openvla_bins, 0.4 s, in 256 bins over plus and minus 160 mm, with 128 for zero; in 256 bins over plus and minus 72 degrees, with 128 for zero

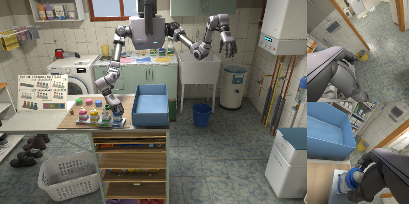R -254 72 1476, 1 88 47, 80 27 -54, 64, tips 15 8 124, 24 86 125, 5 86 125, -11 40 66, -27 38 59. L 464 -320 1391, 3 88 47, -16 -46 87, 96, tips 15 12 123, 26 -105 124, 5 -106 125, -16 -106 122, -40 -102 103. Base. Camera 851, -3 -88 -47

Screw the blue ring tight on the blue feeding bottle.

127 128 128 126 90 108 96 128 133 128 128 125 128 128 125 128 128 128 128 128 128 128 128 128 128 128 128 128 255 128 128 128 128 128 128 128 128 128 128 128 128 128 128 128 128 128 128
